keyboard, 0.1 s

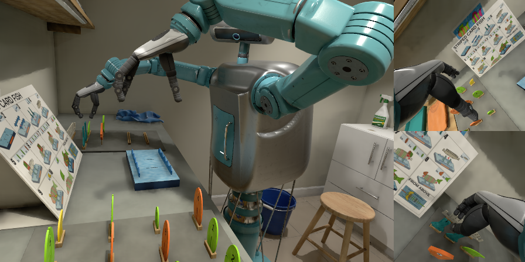R -420 253 969, -6 100 -2, -96 -6 -29, 22, tips 15 29 124, 24 65 125, 7 65 126. L -90 82 524, 0 100 0, 96 0 29, 96, tips 15 12 123, 21 -106 124, 4 -106 125. Base. Camera 399, 3 28 96, 100 -9 0

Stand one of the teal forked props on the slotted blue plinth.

R> x1 B 2 0 0.0
